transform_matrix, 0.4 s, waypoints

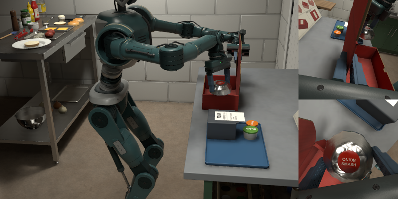R 487 -173 136, 14 -13 -98, -67 -75 0, 90. L 571 67 173, -4 -97 -25, -100 4 -1, 8. Base. Camera 454 -1703 757, -17 90 -41, 99 16 -4
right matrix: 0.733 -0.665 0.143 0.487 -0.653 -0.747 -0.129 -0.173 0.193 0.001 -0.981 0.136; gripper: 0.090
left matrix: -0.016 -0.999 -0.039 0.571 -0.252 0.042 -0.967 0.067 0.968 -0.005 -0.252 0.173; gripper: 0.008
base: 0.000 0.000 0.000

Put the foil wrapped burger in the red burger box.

right matrix: 0.738 -0.659 0.146 0.490 -0.648 -0.752 -0.119 -0.079 0.188 -0.006 -0.982 0.125; gripper: 0.086
left matrix: -0.014 -0.999 -0.036 0.571 -0.261 0.039 -0.965 0.068 0.965 -0.004 -0.261 0.170; gripper: 0.006
